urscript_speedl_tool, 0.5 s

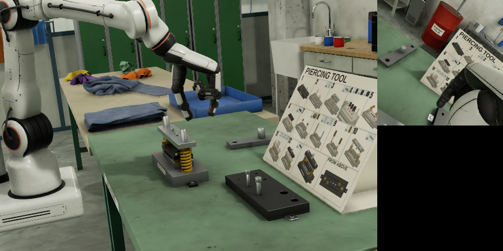R 6 278 1257, 2 100 2, 95 -3 31, 23, tips 21 36 177, 22 98 179, 9 62 104, -14 58 93, -31 56 84. Base. Camera 469, -2 24 97, 100 9 0

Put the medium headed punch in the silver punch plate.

speedl(in_tool([-0.213, 0.070, 0.079, 0.05, -0.01, 0.13]), a=5)
rq_move(213)
set_thumb([0.000, 0.000, 0.000])
set_index([0.000, 0.000, 0.000])
set_middle([0.000, -0.002, 0.002])
set_ring([0.000, 0.000, 0.000])
set_little([0.000, 0.000, 0.000])
set_base([0.000, 0.000, 0.000])
